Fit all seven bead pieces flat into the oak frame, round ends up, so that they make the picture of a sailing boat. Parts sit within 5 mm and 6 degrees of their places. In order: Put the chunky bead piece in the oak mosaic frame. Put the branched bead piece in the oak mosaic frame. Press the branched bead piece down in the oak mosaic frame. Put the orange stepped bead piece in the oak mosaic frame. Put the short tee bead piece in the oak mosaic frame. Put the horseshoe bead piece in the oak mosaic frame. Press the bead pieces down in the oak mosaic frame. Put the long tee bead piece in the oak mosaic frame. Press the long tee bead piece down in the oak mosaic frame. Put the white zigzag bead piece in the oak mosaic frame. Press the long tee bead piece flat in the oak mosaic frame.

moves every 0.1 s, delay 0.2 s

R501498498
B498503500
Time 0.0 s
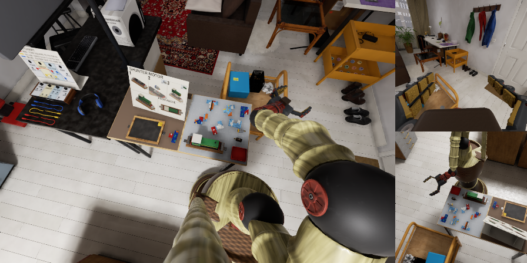C569 R620649350581528551556488418132e553554244

B493512500
B488522500
B484528500
B485527500
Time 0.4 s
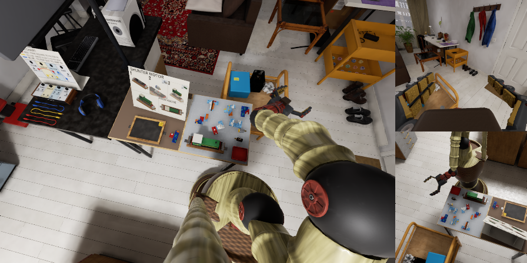C569 R619650350581528551556488418132e552554244

R498499500 B489519500
hold
hold
hold
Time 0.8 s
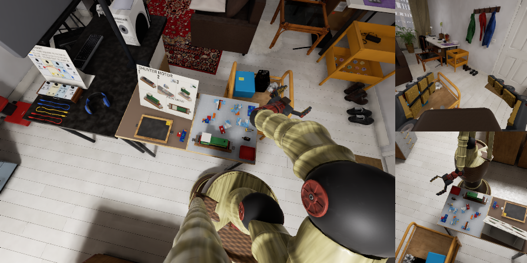C569 R621649350581527551556488418132e557554244

R501498498
hold
hold
hold
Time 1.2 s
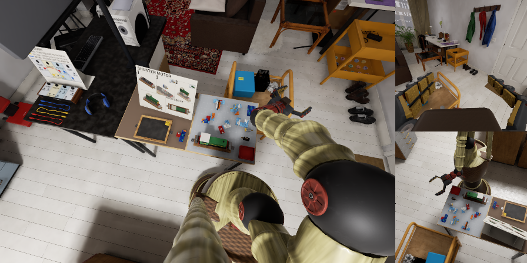C569 R620650350581528551556488418132e552554244

hold
hold
hold
R498506502497501498460
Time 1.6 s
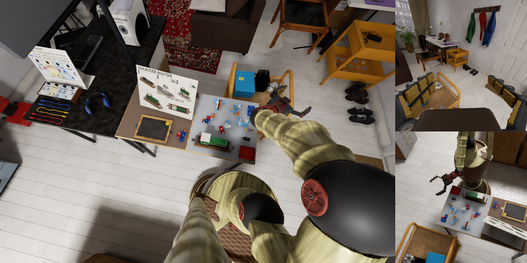C569 R620649350581528551556488418132e553554244

R496515507493501497460
R494527515487501496460
R493534520483501496500
R490542523479500498500
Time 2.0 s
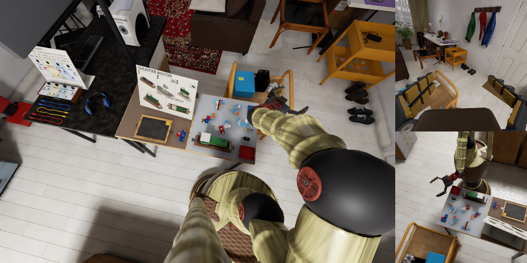C569 R619654353583529548554481418132e554555249

R488546524477499502460
R487548524476497507460
R487547525476495512461
R487547525476494517500
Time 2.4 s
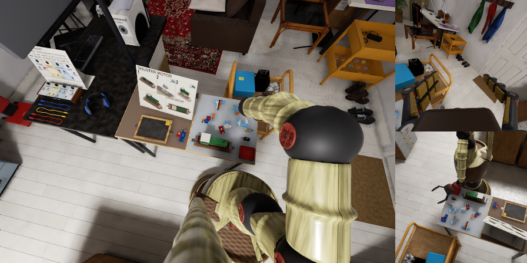C569 R615672362583541537554456428109e554560269

R487547525476493521500
R488545524477491524500
R488541523480490526500
R490535520484491526500
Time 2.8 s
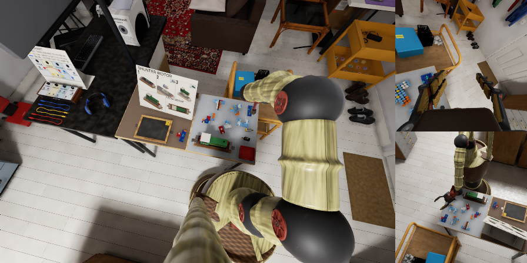C569 R610692373567570524570450450077e556563287

R491531517486491526500
R493527514488492525500
R493525512490492525500
R494522509492493523500
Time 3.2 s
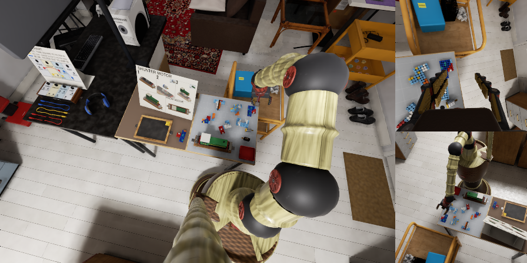C569 R605707381536593511590468470075e565564302

R495518506494494519500
R497512503496496515500
R497507501498497510500
R499503499499498506500
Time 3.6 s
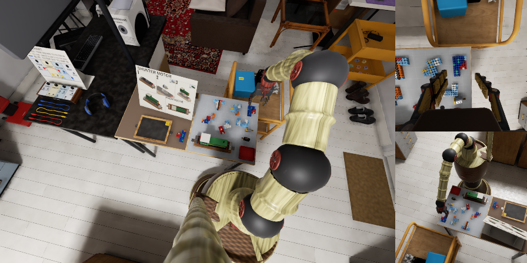C569 R602716385508600502598493481075e575571311

hold
R501499498500500501500
hold
hold
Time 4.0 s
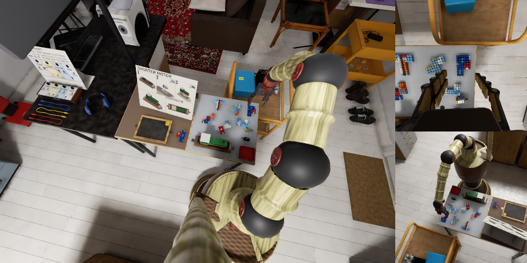C569 R601718385501600500599500483075e578575314

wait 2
R500498498
R501497497
R501497497
hold
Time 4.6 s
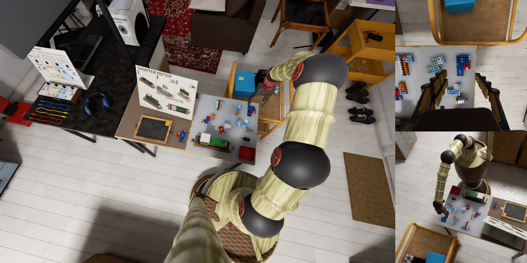C569 R602718385500600500599500483075e578575314

hold
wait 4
R503512500
R505525502500501500500
R506535503
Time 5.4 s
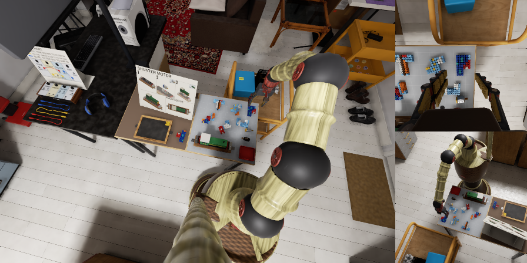C569 R602718385500600500599500483075e578575313

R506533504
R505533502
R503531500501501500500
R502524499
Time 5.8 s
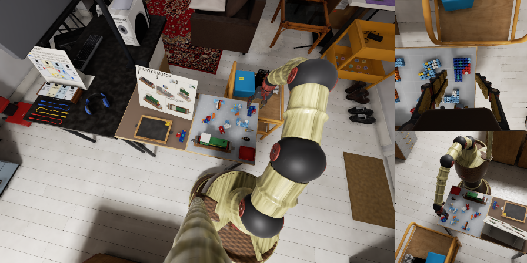C569 R604730387500600499598500482075e581584318

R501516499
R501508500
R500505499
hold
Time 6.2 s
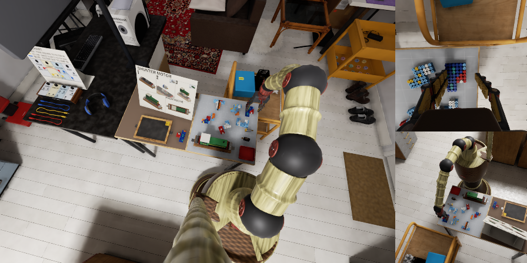C569 R605741387500600500598500481075e582592321

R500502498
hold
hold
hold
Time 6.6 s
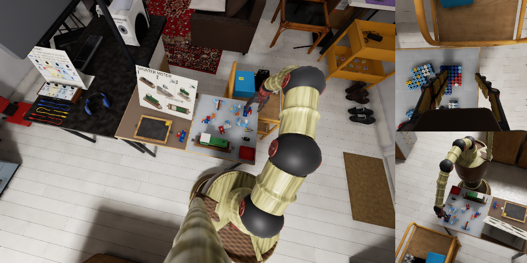C569 R605742388500600500598500481075e583593322

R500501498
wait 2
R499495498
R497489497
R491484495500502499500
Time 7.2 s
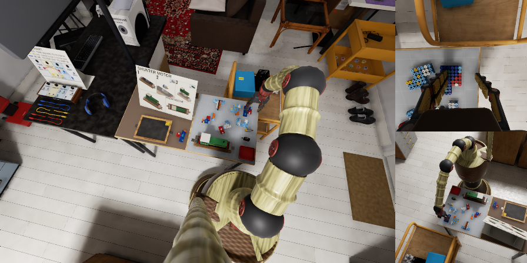C569 R605742388499600501598501481075e583593322

R484483492500503500500
R482490491500503500500
R485498492500503500500
R491504495
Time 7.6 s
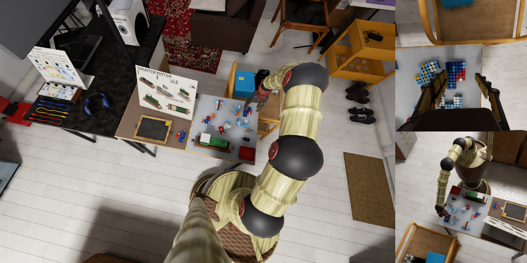C569 R600737385500600501598500479075e580588320

R496505497
R499508498
R500510498
R500509499
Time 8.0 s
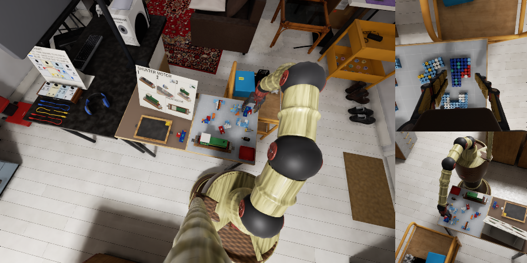C569 R597739384500600500597500476075e578588320

R500505499
hold
hold
hold
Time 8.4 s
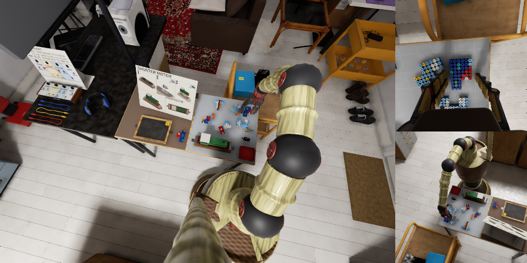C569 R597743384500600500597500477075e578591321

hold
R501499499500500500476
hold
hold
hold
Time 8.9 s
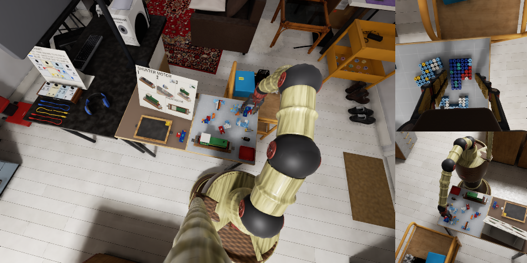C569 R597743384500600500597500477075e578591321

hold
hold
hold
R500498499
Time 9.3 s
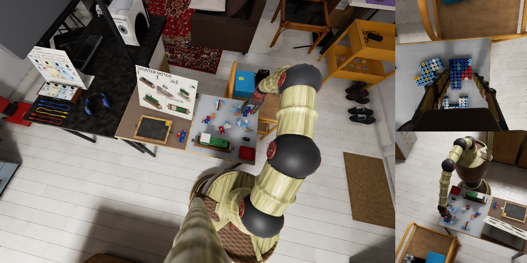C569 R597743384500600500597500477061e578591321

hold
hold
R500497498
R497490497
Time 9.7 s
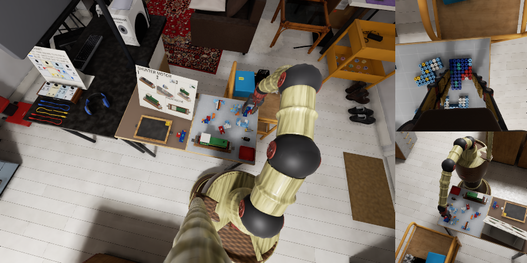C569 R597743384500600500597500477058e578591321

R491482495
R479477491500499500500
R467476486500498500500
R456479481499493500500
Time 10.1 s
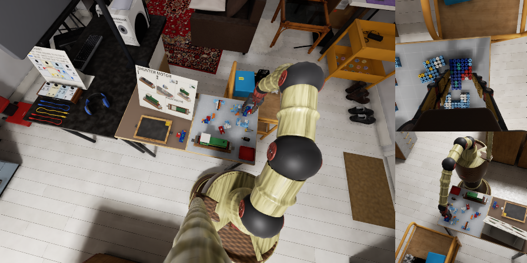C569 R594739383500600501597500476058e577588320

R450481479499488501500
R447485479499485501500
R446488479500485501500
R446490478500485501500
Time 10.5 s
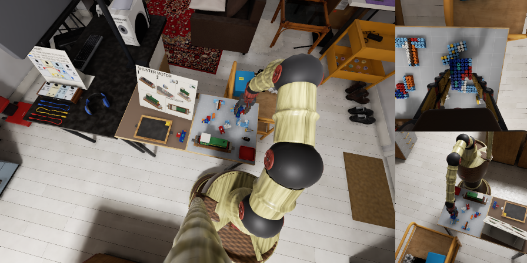C569 R576731376500600500599500488058e567578316

R445491479500484501500
R445492479499484501500
R445493481499485501500
R444494481499485501500
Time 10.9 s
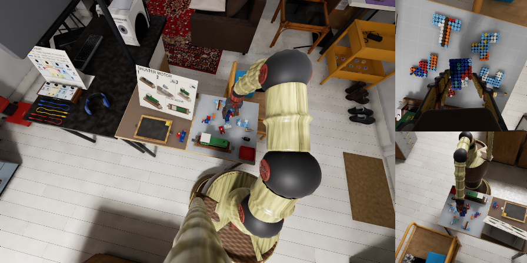C569 R554728368500600501600500510058e554571312

R444495482500485501500
R443496483500485501500
R443496485500485501500
R443497486500484501500
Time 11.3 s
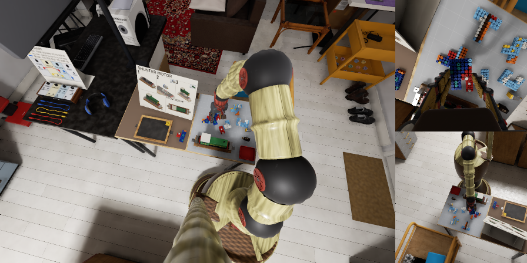C569 R531726361501600500595499530058e541567308

R443498486500484501500
R442499487500485501500
R442500488500485501500
R442500490499485501500
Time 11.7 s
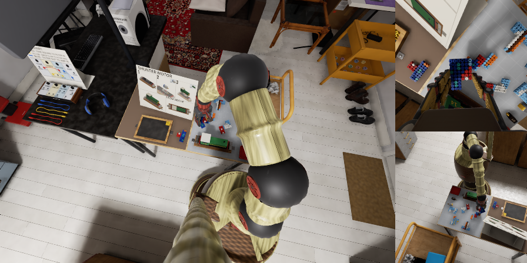C569 R508726356501600500587499550058e528567304

R442500491499485501500
R441501492500485501500
R441501493500484501500
R441500494500484501500
